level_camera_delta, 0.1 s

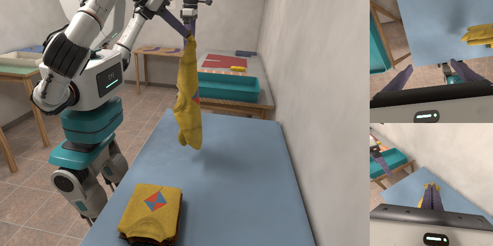R 3 123 865, 71 63 32, 42 -1 -91, 2. L 28 230 1191, 0 100 0, -21 0 -98, 128. Base. Camera 691, 1 49 87, 100 -3 0

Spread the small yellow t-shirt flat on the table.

R505496506500516499499 L500500500 B500500500
